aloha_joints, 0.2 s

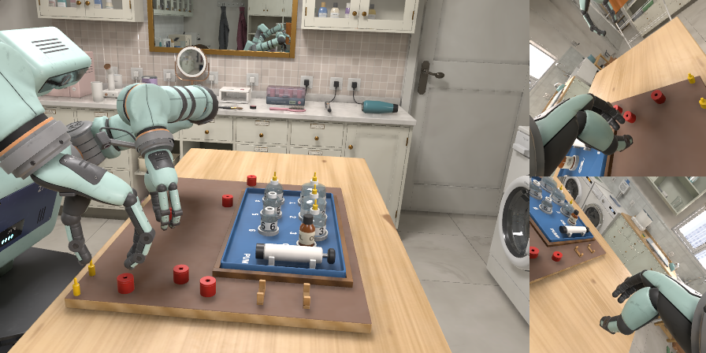R joints 132 102 -77 106 134 -96 50, 524 -331 188, 0 0 -100, 97 26 0, 35, tips 13 16 104, 18 63 105, 3 63 105. L joints 125 46 -66 112 109 -87 79, 471 -67 103, 2 -1 -100, -70 72 -2, 20, tips 13 -23 104, 18 -56 105, 3 -55 105. Torso joints 95. Base. Camera 751 -708 425, -16 93 -33, 98 18 4
[2.174, 0.799, -1.146, 1.949, 1.904, -1.524, 1.379, 0.25, 0.013, -0.023, 0.104, 0.018, -0.056, 0.105, 0.003, -0.055, 0.105, 2.301, 1.787, -1.338, 1.842, 2.331, -1.678, 0.877, 0.44, 0.013, 0.016, 0.104, 0.018, 0.063, 0.105, 0.003, 0.063, 0.105, 0.095, 0.000, 0.000, 0.000]

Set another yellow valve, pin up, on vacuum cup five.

[2.232, 0.715, -1.167, 1.999, 1.899, -1.518, 1.490, 0.25, 0.013, -0.024, 0.105, 0.018, -0.056, 0.105, 0.003, -0.055, 0.105, 2.301, 1.787, -1.337, 1.842, 2.331, -1.677, 0.877, 0.43, 0.013, 0.015, 0.104, 0.018, 0.063, 0.105, 0.003, 0.063, 0.105, 0.095, 0.000, 0.000, 0.000]
